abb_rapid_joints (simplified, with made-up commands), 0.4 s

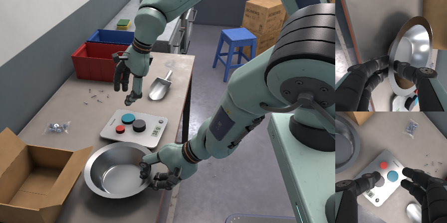R joints -27 32 -29 97 -21 40 57, 696 -222 175, 36 0 -93, 48 -85 19, 47, tips 0 -35 177, 15 34 178, -15 34 179. L joints -16 43 9 130 58 -46 148, 591 20 44, 64 -12 -75, 74 -12 66, 0, tips 0 13 176, 15 -8 177, -15 -9 178. Torso joints 464. Camera 503 532 707, 5 -78 -62, -100 -7 0
T_ROB_R: MoveAbsJ [-26.8,32.1,-28.5,96.9,-20.7,39.6,57.1], v10, fine, tool0;
T_ROB_R: g_MoveTo 46.9;
T_ROB_R: Set_thumb [0.0,-35.4,176.9];
T_ROB_R: Set_index [15.2,34.2,177.9];
T_ROB_R: Set_middle [-15.2,33.8,178.5];
T_ROB_L: MoveAbsJ [-16.0,42.7,8.9,130.1,57.7,-45.9,148.0], v10, fine, tool0;
T_ROB_L: g_MoveTo 0.0;
T_ROB_L: Set_thumb [0.0,12.9,176.4];
T_ROB_L: Set_index [15.2,-8.5,177.1];
T_ROB_L: Set_middle [-15.2,-8.5,178.0];
Set_torso [464.1];

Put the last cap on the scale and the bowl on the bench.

T_ROB_R: g_MoveTo 46.6;
T_ROB_R: Set_thumb [0.0,-35.3,176.9];
T_ROB_R: Set_index [15.2,34.0,177.8];
T_ROB_R: Set_middle [-15.2,33.9,178.5];
T_ROB_L: MoveAbsJ [-16.1,42.2,9.0,130.6,57.8,-46.1,148.1], v10, fine, tool0;
T_ROB_L: g_MoveTo 2.3;
T_ROB_L: Set_thumb [0.0,15.2,176.2];
T_ROB_L: Set_index [15.2,-10.9,177.4];
T_ROB_L: Set_middle [-15.2,-11.8,178.2];
